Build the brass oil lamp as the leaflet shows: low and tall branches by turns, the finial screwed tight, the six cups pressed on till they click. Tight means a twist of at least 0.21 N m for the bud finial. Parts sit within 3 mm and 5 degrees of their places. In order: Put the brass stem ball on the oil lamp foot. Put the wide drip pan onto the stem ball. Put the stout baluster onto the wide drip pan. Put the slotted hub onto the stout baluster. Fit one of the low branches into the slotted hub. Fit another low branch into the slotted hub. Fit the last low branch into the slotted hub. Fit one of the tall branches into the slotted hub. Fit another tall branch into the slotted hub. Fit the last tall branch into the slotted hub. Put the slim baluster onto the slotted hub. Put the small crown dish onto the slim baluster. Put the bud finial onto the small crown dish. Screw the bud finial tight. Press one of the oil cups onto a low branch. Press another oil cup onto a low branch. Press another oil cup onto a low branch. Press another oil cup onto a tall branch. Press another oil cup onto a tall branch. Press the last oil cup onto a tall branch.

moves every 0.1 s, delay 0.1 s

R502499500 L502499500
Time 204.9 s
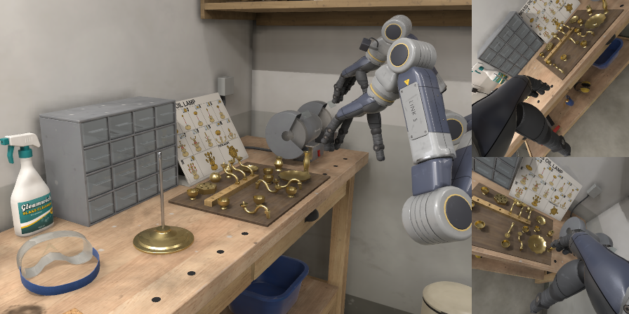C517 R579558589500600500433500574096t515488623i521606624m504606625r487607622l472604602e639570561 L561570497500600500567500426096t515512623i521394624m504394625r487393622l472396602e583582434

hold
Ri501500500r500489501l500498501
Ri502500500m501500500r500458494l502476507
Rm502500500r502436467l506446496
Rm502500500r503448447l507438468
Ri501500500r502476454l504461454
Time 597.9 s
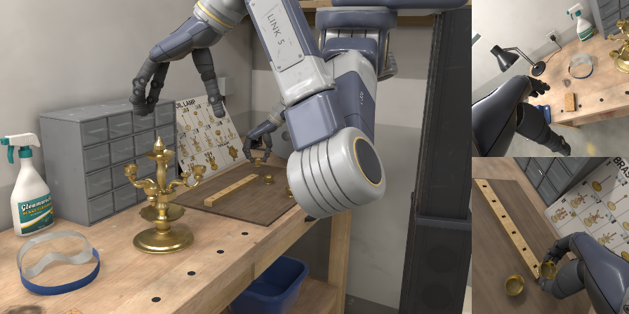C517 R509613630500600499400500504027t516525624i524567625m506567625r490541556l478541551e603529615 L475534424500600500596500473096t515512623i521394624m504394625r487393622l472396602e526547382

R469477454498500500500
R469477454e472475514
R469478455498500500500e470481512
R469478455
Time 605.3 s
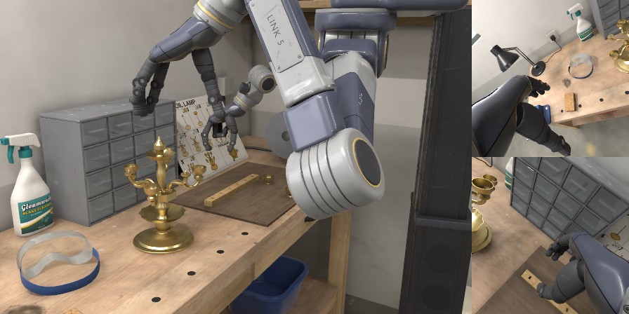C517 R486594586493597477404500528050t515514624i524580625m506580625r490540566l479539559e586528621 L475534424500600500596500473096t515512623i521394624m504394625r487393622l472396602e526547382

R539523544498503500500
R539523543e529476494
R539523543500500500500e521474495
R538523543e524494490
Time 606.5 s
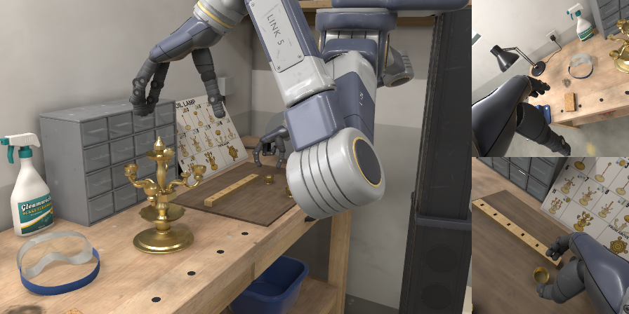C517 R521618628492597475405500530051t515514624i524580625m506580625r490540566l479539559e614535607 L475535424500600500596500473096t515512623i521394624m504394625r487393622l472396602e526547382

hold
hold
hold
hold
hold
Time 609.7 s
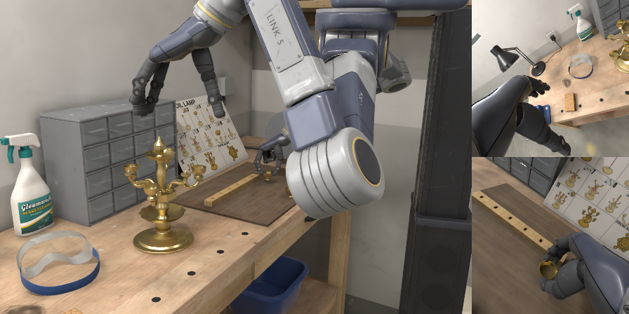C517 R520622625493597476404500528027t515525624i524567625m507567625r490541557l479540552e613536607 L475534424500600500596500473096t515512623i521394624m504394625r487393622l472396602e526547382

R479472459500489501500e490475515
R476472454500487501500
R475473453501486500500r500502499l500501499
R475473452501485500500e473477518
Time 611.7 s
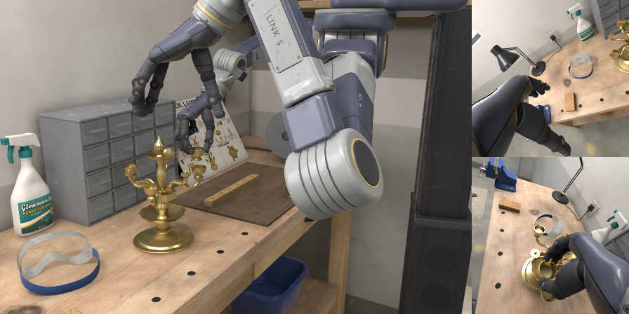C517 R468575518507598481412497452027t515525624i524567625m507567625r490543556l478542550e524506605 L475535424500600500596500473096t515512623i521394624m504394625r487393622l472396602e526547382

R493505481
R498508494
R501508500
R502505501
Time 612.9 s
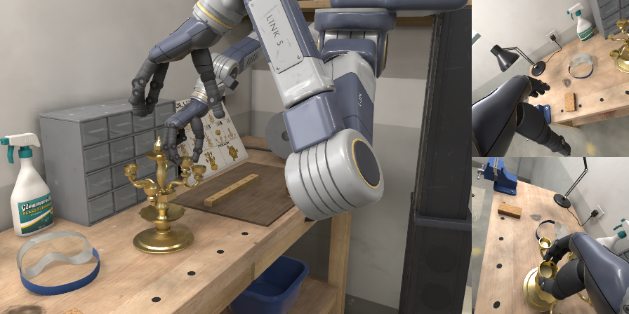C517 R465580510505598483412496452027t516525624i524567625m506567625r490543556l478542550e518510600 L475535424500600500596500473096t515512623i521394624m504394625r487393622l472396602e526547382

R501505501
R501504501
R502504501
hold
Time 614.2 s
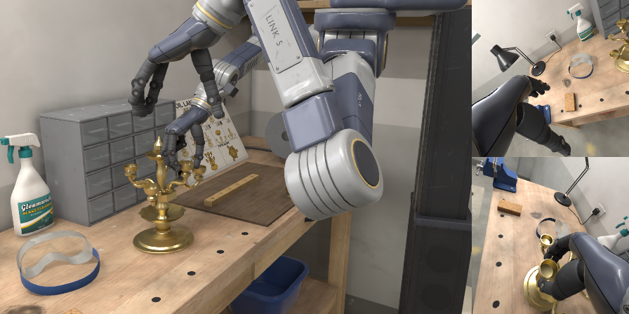C517 R465583510505598483412496452036t516520624i525571625m506572625r490543556l478542551e518512600 L475535424500600500596500473096t515512623i521394624m504394625r487393622l472396602e526547382

R502486503t499496500i499506500r500497505l501498506
R501486503r500499506l500499504
R501488502m500501500
R501493502r500500502l500500502
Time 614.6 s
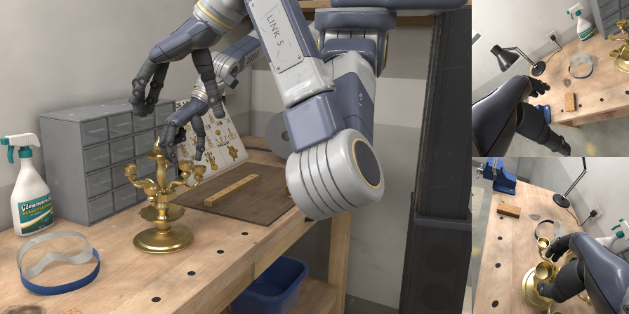C517 R465577511505598483412496452046t515516624i524577625m506577625r490541563l478540556e519507601 L475535424500600500596500473096t515512623i521394624m504394625r487393622l472396602e526547382

Rr500500502
Rr500500502
Rr500500502l500500502
Rr500500502
hold
Rl501500501
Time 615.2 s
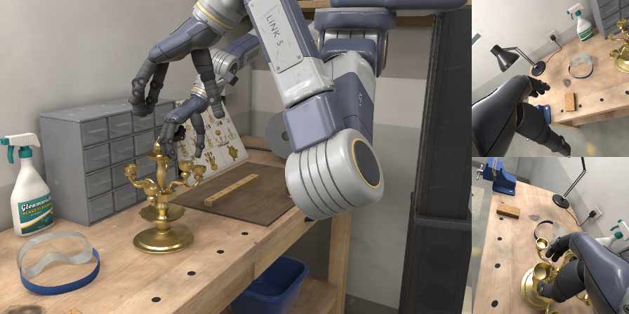C517 R465577511505598483412496452046t515516624i524577625m506577625r490541566l479540559e519507601 L475535424500600500596500473096t515512623i521394624m504394625r487393622l472396602e526547382

R502499501
Rl501499501
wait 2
R505498507500503500500t500498500i500503500m500503500
R509497514500507500500
R515499525501512501500e517497514
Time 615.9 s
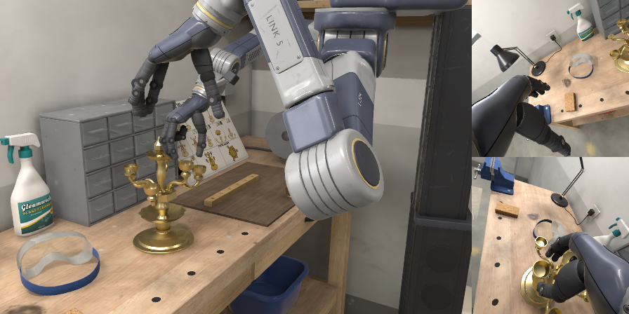C517 R466576514504599483410497457049t515515624i524579625m507579625r490541566l479539560e522507603 L475535424500600500596500473096t515512623i521394624m504394625r487393622l472396602e526547382

R522502534502517500500e523499518
R527506540502522500500e528507521
R529509541502526500500e529515521
R529510540502527500500e526516516
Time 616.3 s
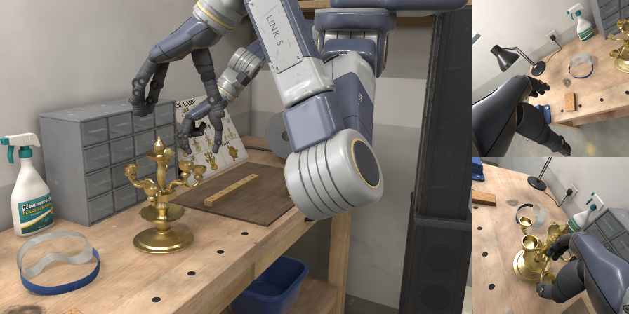C517 R476578531499599485401497488050t515514624i524580625m507580625r490541566l479539560e533509612 L475534424500600500596500473096t515512623i521394624m504394625r487393622l472396602e526547382

R528511537502527499500e522515513
R527512535502527499500e519517509
R527513534502527499500e516515507
R527513533502527498500
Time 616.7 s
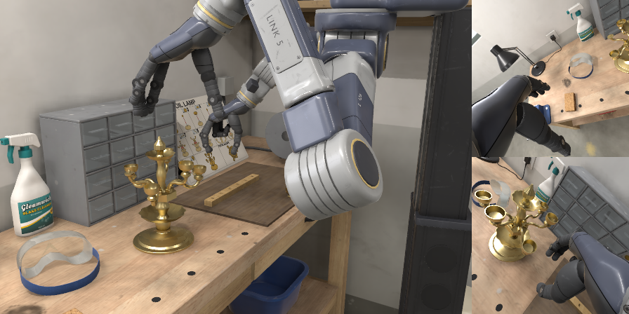C517 R487583547494599489404497528050t515514624i524580625m507580625r490541566l479539560e543516617 L475535424500600500596500473096t515512623i521394624m504394625r487393622l472396602e526547382

R527514532502527498500
R528515531503527498500
R528515531503527497500e509517501
R528516530502527497500e511516501
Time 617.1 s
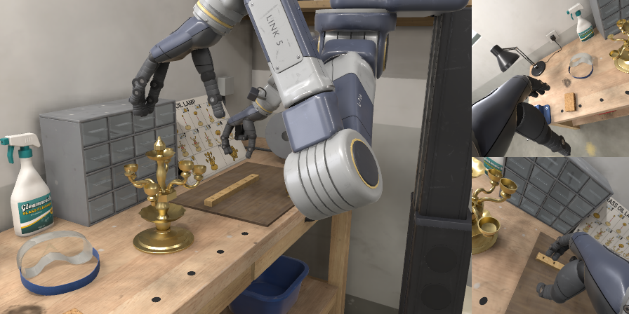C517 R498589561493600494423498564050t515514624i524580625m507580625r490541566l479539560e549524619 L475534424500600500596500473096t515512623i521394624m504394625r487393622l472396602e526547382

R528517528501527498500e514517501
R529518527501527497500
R529519527501527497500
R530520527501527497500
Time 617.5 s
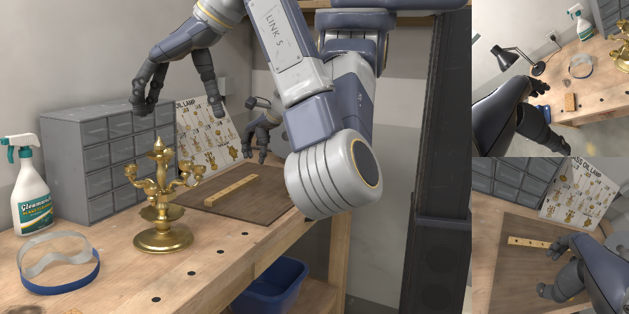C517 R510597573494600498456499590050t515514624i524580625m507580625r490541566l479539560e557532619 L475535424500600500596500473096t515512623i521394624m504394625r487393622l472396602e526547382

R531520527501526497500e525515500
R533522526501526497500e527512500
R534523527500527498500e531510498
R535524527500526498500
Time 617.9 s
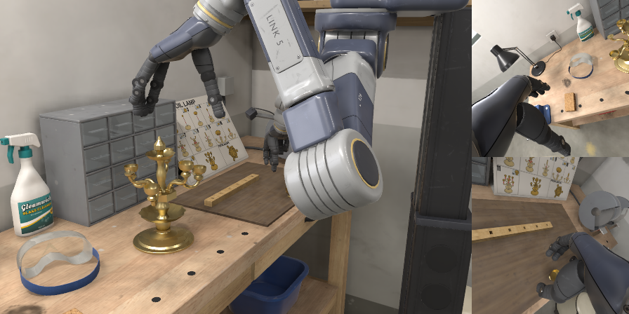C517 R524607586497600500495500600051t515514624i524580625m507580625r490541566l479539560e570538619 L475534424500600500596500473096t515512623i521394624m504394625r487393622l472396602e526547382

R534524526500524498500
R529521522499520498500
R522517517499515498500
R513513510500509499500
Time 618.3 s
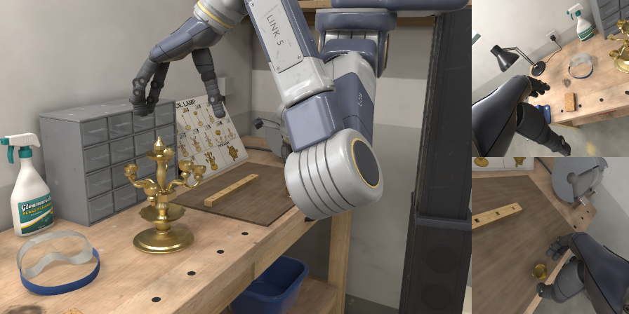C517 R536616596500600500525501597051t515514624i524580625m507580625r490541566l479539560e584540617 L475534424500600500596500473096t515512623i521394624m504394625r487393622l472396602e526547382

R506509504500505500500
R502504501500502500500
hold
hold
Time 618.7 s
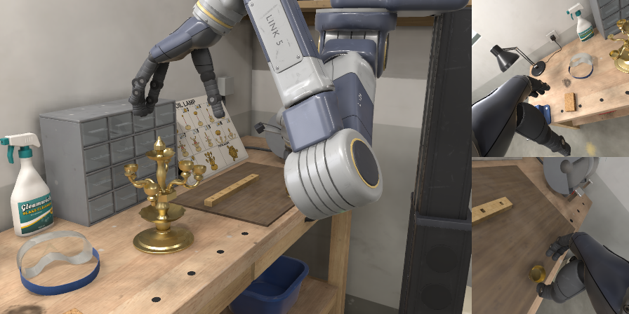C517 R538619597500600500530500595051t515514624i524580625m507580625r490541566l479539560e585542617 L475535424500600500596500473096t515512623i521394624m504394625r487393622l472396602e526547382

hold
hold
R501507500t500506500i500495500m500495500
R501514499e495506498
R500516499m500495500
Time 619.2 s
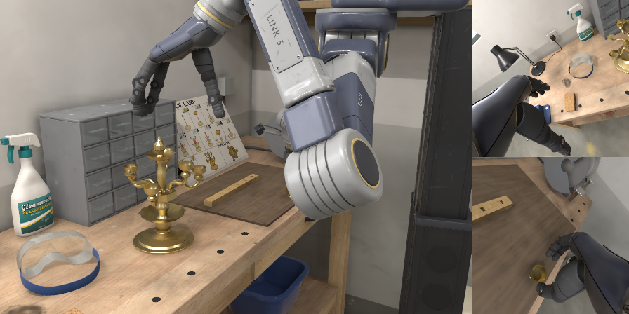C517 R538622597500600500530500595043t515518624i524576625m506576625r490541566l479539560e584543616 L475535424500600500596500473096t515512623i521394624m504394625r487393622l472396602e526547382

R500516500t500504500i500496500m500495500e500512494
R501514500t500503500i500496500m500495500e505514492
R502511499t500503500i500496500m500495500e505511493
R502506500t500499500i500496500m500495500e503507495
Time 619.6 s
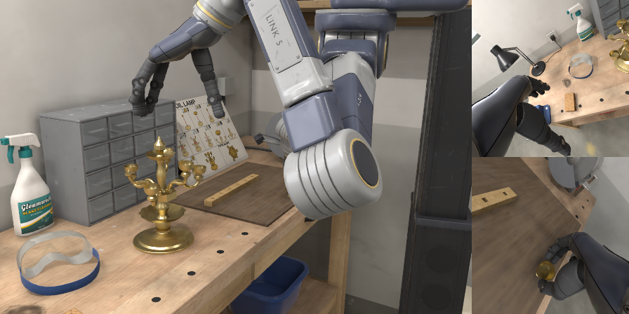C517 R538628596500600500530500595034t515522624i524572625m506571625r490541566l479539560e586548614 L475534424500600500596500473096t515512623i521394624m504394625r487393622l472396602e526547382

Ri500496500m500495500e500503498
Ri500496500m500495500
Rt500499500i500496500m500495500
Ri500496500m500501500
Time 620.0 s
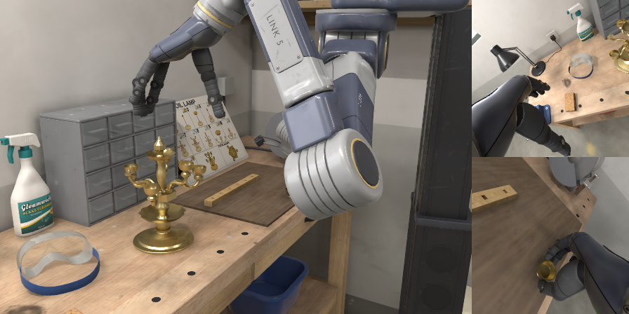C517 R538629597500600500530500595032t515520624i524567625m506566625r490541566l479539560e586548613 L475535424500600500596500473096t515512623i521394624m504394625r487393622l472396602e526547382

Ri500496500
Ri500496500m500502500
Rt500509499i500498499m500495499r500500499l500500499
Rt501517497i499495498m499491497r500500497l500500497
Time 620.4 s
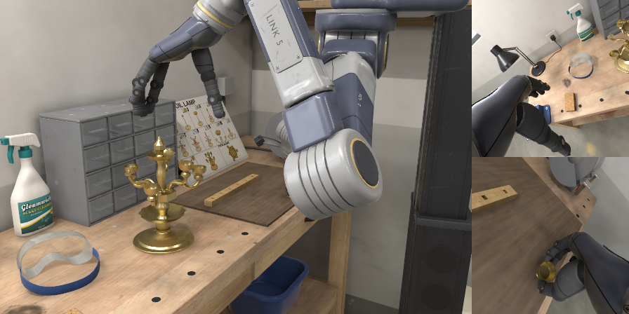C517 R538628597500600500530500595031t515519624i524565625m506566625r490541566l479539560e586548613 L475534424500600500596500473096t515512623i521394624m504394625r487393622l472396602e526547382

Rt502521495i499493497m499489496l501500497
Rt501515497i499493498m500493497r500500497
Ri499492498m500492498r500500497l501501497
R501499500500501500500
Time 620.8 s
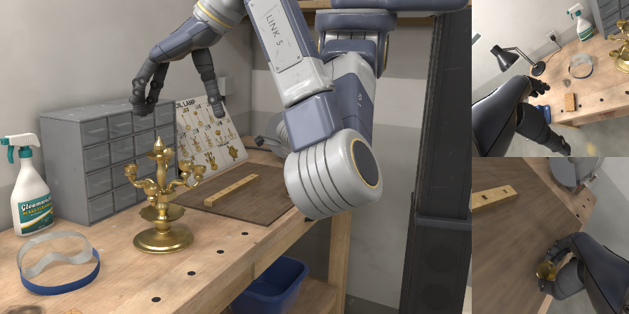C517 R538629597500600500530500595028t515522624i524565625m506565625r490540562l479539556e586548613 L475534424500600500596500473096t515512623i521394624m504394625r487393622l472396602e526547382

Rr500500497
Rr500500497l500500498
hold
Rr500501497l500500498
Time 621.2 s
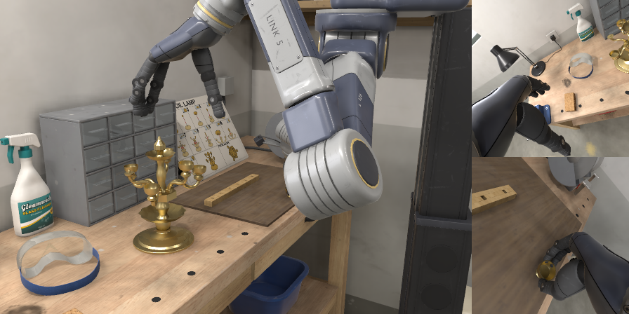C517 R538628597500600500531500595028t515522624i524565625m506564625r490540559l479540553e586549613 L475534424500600500596500473096t515512623i521394624m504394625r487393622l472396602e526547382

R501499500
R501493500500499500500
R499485499r499501499l500501499
R491478496500495500500
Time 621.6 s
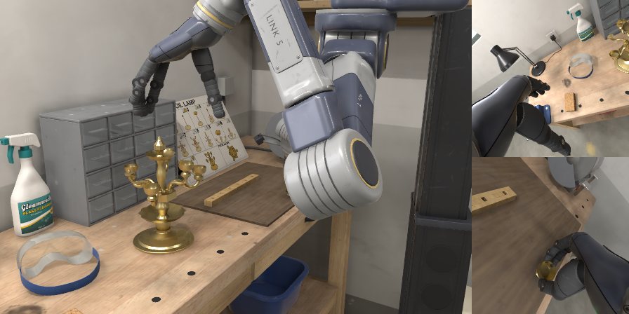C517 R537625596500600500530500595028t515522624i524565625m506564625r490541557l479540552e587547614 L475534424500600500596500473096t515512623i521394624m504394625r487393622l472396602e526547382

R481473492500490500500
R468470488500485499500r500501499l500501499e471492509
R459468485500480499500t501517496i499491497m500491496e461491508
R454468483499477499500t501519495i498490497m500490496r500501499e459490506
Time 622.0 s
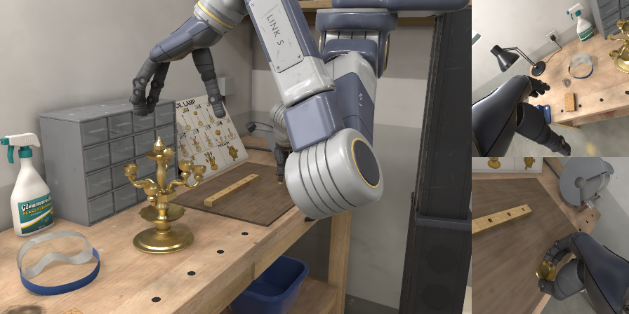C517 R524612591501600500508500600027t515522624i524565625m506564625r490542556l478542551e575544617 L475534424500600500596500473096t515512623i521394624m504394625r487393622l472396602e526547382

R453469483499476499500t501521495i498489497m500489496e459487505
R453468483500475499500e460483504
R452468483500474500500e462479502
R452469484499474500500e466477500
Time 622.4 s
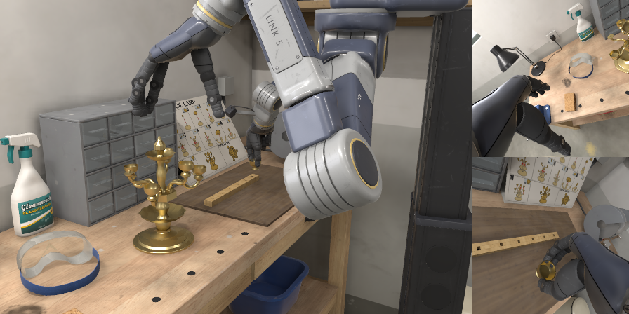C517 R503599584504600500470501596027t515522624i523565625m507564625r490543556l478542551e557537618 L475534424500600500596500473096t515512623i521394624m504394625r487393622l472396602e526547382

R452469484499474499500e469476499
R452469483500474499500e470476497
R452470482500474500500e473478495
R453471478500476500500e472479493
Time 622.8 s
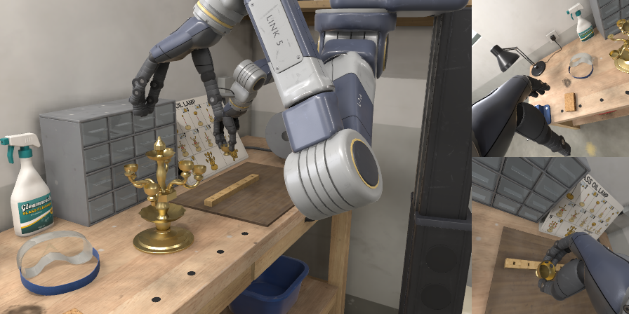C517 R481585575505600502436502577027t515522624i523565625m507564625r490543556l478542551e544527616 L475535424500600500596500473096t515512623i521394624m504394625r487393622l472396602e526547382

R455472475500478500500e469481488
R456474470500481500500e466484484
R458477466500485500500e464489479
R460480462500491500500e460491472
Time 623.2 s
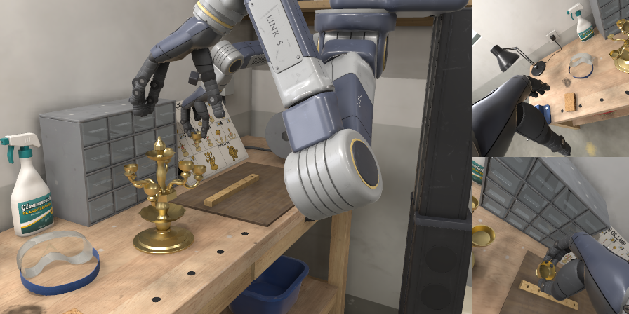C517 R461574562506600504416503555027t515522624i523565625m507564625r490543556l478542551e528520609 L475534424500600500596500473096t515512623i521394624m504394625r487393622l472396602e526547382

R463482458e457491464
R467485454e460493461
R469487452t501515497i499493498m499493497e462494455
R472490449e466494452
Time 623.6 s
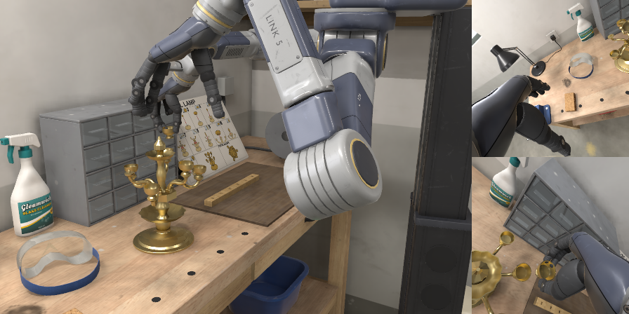C517 R446568542506600504415503553027t515522624i523565625m507564625r490543556l478542551e511516591 L475535424500600500596500473096t515512623i521394624m504394625r487393622l472396602e526547382

R474493448t501516497m499492497e471496450
R474496449t501518496i499491498e475500446
R475499451t501521495i499490497m500490496e481500447
R481508461e488503456
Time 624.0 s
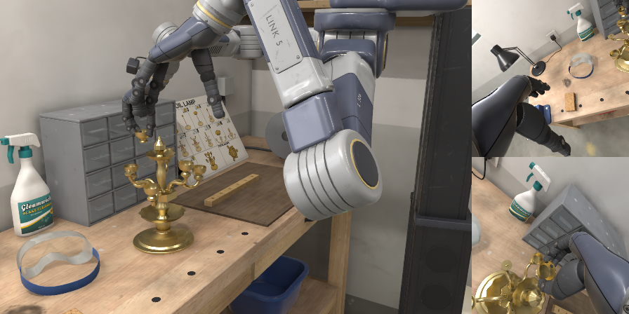C517 R434566518507600504415504553027t515522624i524565625m506564625r490543556l478542551e500515567 L475535424500600500596500473096t515512623i521394624m504394625r487393622l472396602e526547382

R487517473
R494523488
R500524498
R502518503
